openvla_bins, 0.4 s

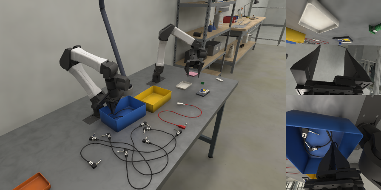R -169 94 1019, 7 78 63, -92 -20 35, 2. L 380 -145 1376, -4 92 -39, 100 3 -2, 75. Camera 1474, -1 -88 -48

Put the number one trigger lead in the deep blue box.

127 153 122 124 137 136 0 128 128 128 128 128 128 255
